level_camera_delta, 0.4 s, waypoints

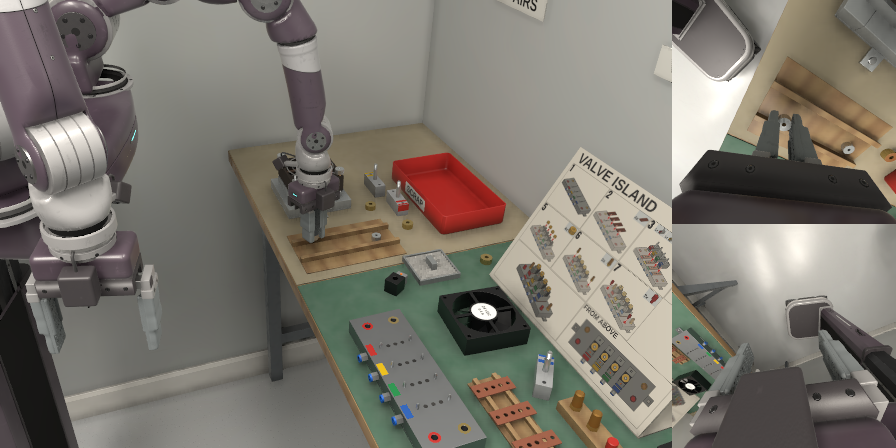R -241 500 534, 0 100 0, -100 0 -7, 94. L -29 750 1114, 0 100 0, 76 0 65, 18. Base. Camera 799, 1 55 84, 100 -2 0

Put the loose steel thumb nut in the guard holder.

R500500500500500500500 L499533501500539499482 B500500500
